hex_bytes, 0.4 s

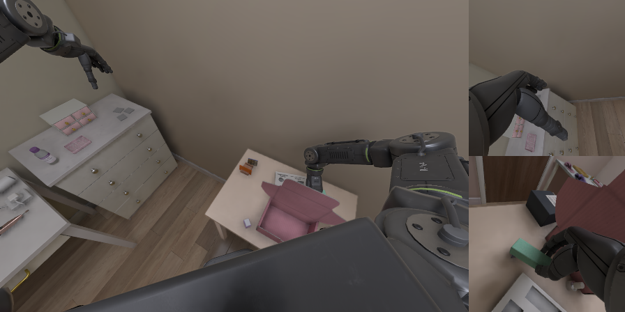R 361 680 287, 15 99 6, -4 7 -100, 20, tips 13 21 104, 20 54 105, 5 54 106, -8 35 47, -18 35 43. L -429 261 503, 0 100 0, 4 0 -100, 81, tips 13 10 103, 18 -89 104, 3 -90 105, -11 -90 102, -24 -88 86. Base. Head -15 54. Camera 1560, 0 81 59, 100 0 0

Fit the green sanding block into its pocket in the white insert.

4CD68294B8B0902973EDF8008008008008008008008008008008008008008008007FA7FF801800800800000800800800800800800800800800800800800800800800800800800800800
